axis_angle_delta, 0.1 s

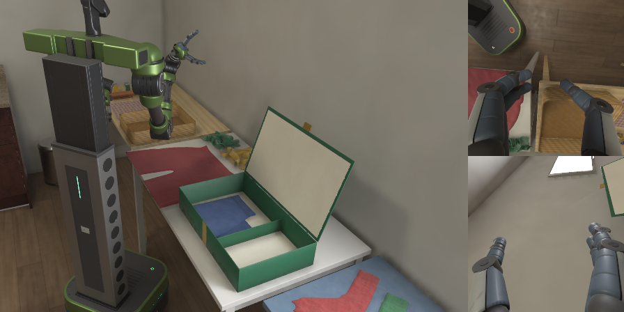R 466 -271 696, -14 -94 30, -12 -29 -95, 126, tips 0 -75 146, 12 74 147, -12 74 147. L 439 319 213, 0 0 -100, 64 77 0, 44, tips 0 31 146, 12 -30 146, -12 -30 146. Base. Camera -1362 -1184 1185, 82 31 -47, 38 -92 5

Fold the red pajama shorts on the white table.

right position: 9.1 5.4 -8.1; rotation: -0.35 0.70 0.62 30.0; thumb: 0.0 0.0 0.0
left position: 0.0 0.0 0.0; gripper: 4.4; thumb: 0.0 0.0 0.0; index: 0.0 0.0 0.0; middle: 0.0 0.0 0.0
base: 0.0 0.0 0.0
